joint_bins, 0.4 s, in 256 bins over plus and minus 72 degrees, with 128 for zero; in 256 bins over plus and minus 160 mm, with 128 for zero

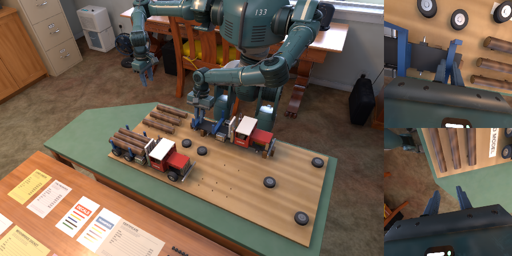R joints 75 84 -80 120 -94 87 -54, 354 -372 188, 0 0 -100, 100 0 0, 40. L joints 82 -3 -109 92 -112 73 102, 382 -88 76, 21 0 -98, 1 -100 1, 13. Torso joints 501. Base. Camera 1116 342 845, -61 -39 -69, -49 87 -6

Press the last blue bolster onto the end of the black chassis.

128 128 128 128 128 128 128 92 128 128 128 128 128 128 128 65 128 128 128 128
